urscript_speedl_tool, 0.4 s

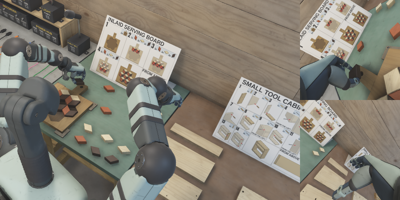R 138 811 712, 0 100 0, 67 0 74, 81, tips 13 -10 103, 18 89 104, 3 90 105, -11 90 102. L -229 1076 1088, 1 100 0, -77 1 -64, 15, tips 13 -20 104, 13 -58 105, 6 -37 53, -9 -36 47. Base. Camera 1145, 8 73 68, 99 -10 0

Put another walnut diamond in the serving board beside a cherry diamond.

speedl(in_tool([0.000, 0.000, 0.000, 0.00, 0.00, 0.00]), a=5) # right
rq_move(0) # right
set_thumb([0.000, 0.000, 0.000]) # right
set_index([0.000, 0.000, 0.000]) # right
set_middle([0.000, 0.000, 0.000]) # right
set_ring([0.000, 0.000, 0.000]) # right
speedl(in_tool([0.004, 0.129, -0.001, 0.02, 0.00, -0.68]), a=5) # left
rq_move(255) # left
set_thumb([0.000, -0.002, 0.000]) # left
set_index([0.000, 0.003, 0.000]) # left
set_middle([0.000, 0.000, 0.000]) # left
set_ring([0.000, -0.003, -0.002]) # left
set_base([0.000, 0.000, 0.000])
